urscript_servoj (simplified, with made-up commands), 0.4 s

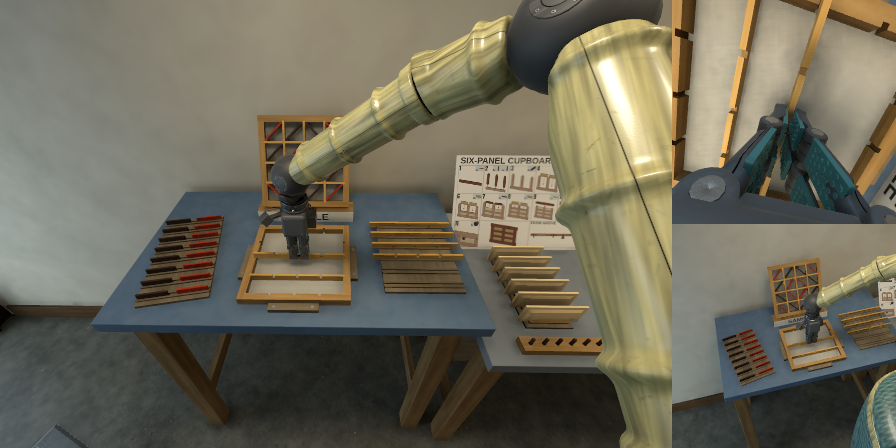R joints 125 -3 47 96 131 50 -28, 702 185 47, 0 1 -100, 99 12 0, 5. Torso joints 593. Base. Camera 172 11 604, 76 11 -64, 14 -99 0
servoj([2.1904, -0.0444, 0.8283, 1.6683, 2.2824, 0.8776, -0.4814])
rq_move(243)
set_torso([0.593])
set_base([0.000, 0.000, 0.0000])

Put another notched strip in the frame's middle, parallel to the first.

servoj([2.1821, -0.0498, 0.8217, 1.6686, 2.2739, 0.8703, -0.4758])
rq_move(255)
set_base([0.000, 0.000, -0.0001])
